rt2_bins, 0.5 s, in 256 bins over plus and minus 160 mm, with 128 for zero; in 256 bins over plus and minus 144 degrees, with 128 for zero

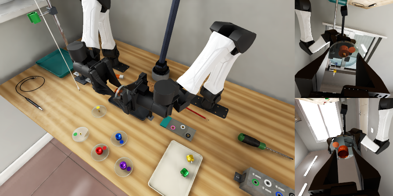R 341 -4 185, 0 100 1, -100 0 -2, 40. L 343 19 186, -1 -100 0, 100 -1 -1, 69. Camera 618 311 634, -53 -35 -77, -54 84 -1

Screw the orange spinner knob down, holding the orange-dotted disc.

0 131 128 128 128 72 127 119 125 129 129 129 184 129 56
